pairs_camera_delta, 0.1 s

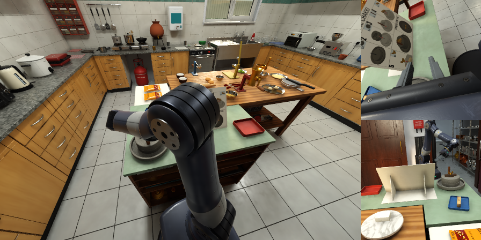R -71 49 594, 71 21 67, 36 72 -60, 38. Base. Head -20 42. Camera 656, 0 -74 -67

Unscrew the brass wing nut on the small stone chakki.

position x=-15 y=-12 z=+1 rotation rx=-0.5 ry=-0.9 rz=+9.2 | base forward=+0 left=+0 turn_left=+0.0
